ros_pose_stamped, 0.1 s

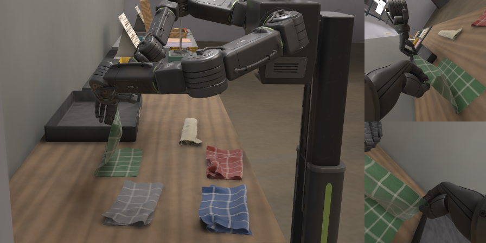R 550 -88 178, 14 0 -99, 99 10 14, 0, tips 14 36 103, 18 47 105, 3 39 104, -10 38 102, -23 40 92. L 550 118 162, 17 -20 -96, 7 98 -19, 0, tips 13 -39 101, 17 -47 105, 3 -47 104, -11 -43 102, -24 -45 92. Base. Camera 380 1544 570, -3 -96 -27, -100 3 1
right_pose: {position: {x: 0.5497, y: -0.0882, z: 0.1782}, orientation: {x: 0.668, y: 0.741, z: 0.045, w: 0.052}}
right_gripper: {position: 0.0000}
right_thumb: {thumb_x: 0.0142, thumb_y: 0.0361, thumb_z: 0.1027}
right_index: {index_x: 0.0183, index_y: 0.0468, index_z: 0.1052}
right_middle: {middle_x: 0.0033, middle_y: 0.0388, middle_z: 0.1040}
right_ring: {ring_x: -0.0102, ring_y: 0.0379, ring_z: 0.1016}
right_little: {little_x: -0.0226, little_y: 0.0400, little_z: 0.0918}
left_pose: {position: {x: 0.5497, y: 0.1184, z: 0.1623}, orientation: {x: 0.025, y: 0.991, z: -0.101, w: 0.087}}
left_gripper: {position: 0.0000}
left_thumb: {thumb_x: 0.0130, thumb_y: -0.0394, thumb_z: 0.1010}
left_index: {index_x: 0.0175, index_y: -0.0472, index_z: 0.1047}
left_middle: {middle_x: 0.0034, middle_y: -0.0466, middle_z: 0.1041}
left_ring: {ring_x: -0.0107, ring_y: -0.0428, ring_z: 0.1023}
left_little: {little_x: -0.0236, little_y: -0.0452, little_z: 0.0916}
base: {forward: 0.0000, left: 0.0000, turn_left: 0.000}

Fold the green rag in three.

right_pose: {position: {x: 0.5267, y: -0.0912, z: 0.1736}, orientation: {x: 0.670, y: 0.739, z: 0.047, w: 0.049}}
right_thumb: {thumb_x: 0.0149, thumb_y: 0.0513, thumb_z: 0.0957}
right_index: {index_x: 0.0170, index_y: 0.0362, index_z: 0.1009}
right_middle: {middle_x: 0.0039, middle_y: 0.0347, middle_z: 0.1018}
right_ring: {ring_x: -0.0102, ring_y: 0.0380, ring_z: 0.1016}
right_little: {little_x: -0.0227, little_y: 0.0400, little_z: 0.0918}
left_pose: {position: {x: 0.5268, y: 0.1154, z: 0.1566}, orientation: {x: 0.026, y: 0.991, z: -0.101, w: 0.086}}
left_thumb: {thumb_x: 0.0150, thumb_y: -0.0492, thumb_z: 0.0964}
left_index: {index_x: 0.0172, index_y: -0.0378, index_z: 0.1008}
left_middle: {middle_x: 0.0036, middle_y: -0.0433, middle_z: 0.1026}
left_ring: {ring_x: -0.0107, ring_y: -0.0427, ring_z: 0.1023}
left_little: {little_x: -0.0235, little_y: -0.0456, little_z: 0.0916}
